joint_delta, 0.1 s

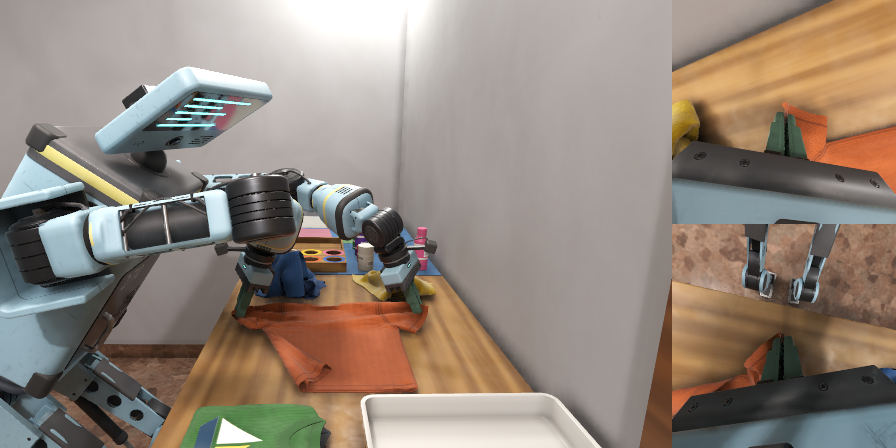R joints 136 8 -107 110 -62 69 67, 318 25 34, -33 0 -94, -40 91 14, 3. L joints 129 2 -109 52 85 -63 22, 726 27 43, 42 0 -91, -49 -84 -23, 2. Torso joints 305. Base. Camera 495 -943 455, 4 98 -22, 100 -4 2

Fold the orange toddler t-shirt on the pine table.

R500494499499501500507499 L492503494500484514534498 B500500500
